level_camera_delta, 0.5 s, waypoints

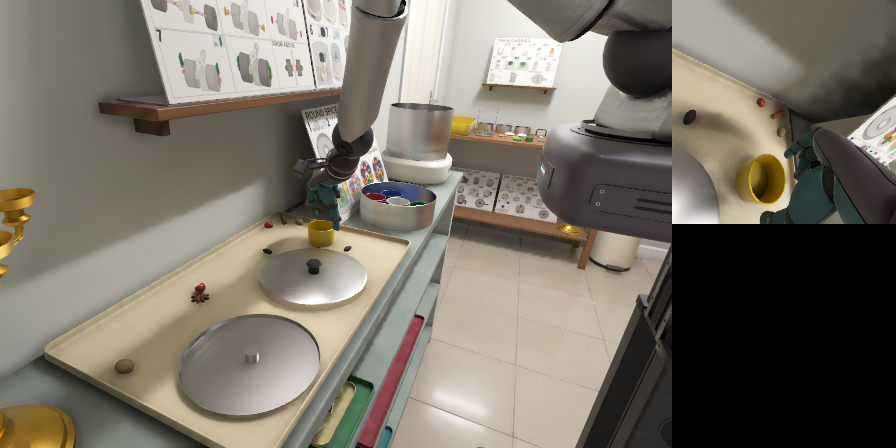R -11 337 806, 15 98 10, -57 0 82, 49, tips 15 3 124, 15 90 126, 6 44 74, -10 40 66, -21 39 60. Base. Camera 400, 2 40 92, 100 -4 0

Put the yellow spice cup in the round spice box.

R501519500500500500499t500500500i500501500m500500500r500500500l500500500 B500499500
